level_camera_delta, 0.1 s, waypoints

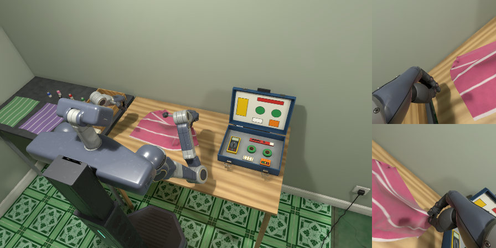R -85 1072 971, 3 100 9, 30 -9 95, 0, tips 15 35 124, 24 47 125, 7 48 125, -10 43 56, -22 42 51. L -497 1070 1132, 4 100 9, -42 9 -90, 0, tips 16 -53 119, 24 -47 124, 5 -41 119, -10 -44 55, -22 -42 50. Base. Camera 1250, -7 74 67, 99 10 0

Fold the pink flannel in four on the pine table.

R479480447501500500501t504529487i495485493m498487492r500500500l501499501 L479480447501500498500t498511503i501498501m500491506r500501503l501501502 B500500500
